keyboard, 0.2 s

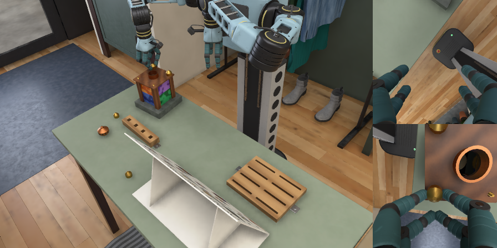R -228 730 1196, -1 100 1, -60 0 -80, 18, tips 18 -17 130, 19 17 131, -19 6 127, -19 -5 127. L 45 644 1061, 1 100 0, 17 0 99, 79, tips 19 48 131, 19 -48 131, -19 -48 131, -19 48 131. Base. Camera 895, -6 67 74, 100 10 0

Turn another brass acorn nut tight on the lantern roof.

R> d7 w4 e25 x14
